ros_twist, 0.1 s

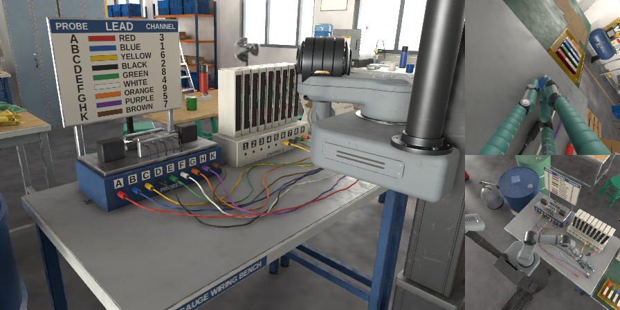R 413 -513 23, 0 -81 -59, -1 -59 81, 18. Base. Camera -257 768 480, 69 -65 -33, -69 -73 0

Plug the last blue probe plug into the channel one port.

twist: {linear: {x: -0.006, y: -0.010, z: 0.081}, angular: {x: 0.00, y: 0.00, z: 0.00}}
gripper: {position: 0.000}
cmd_vel: {linear: {x: 0.000, y: 0.000}, angular: {z: 0.00}}
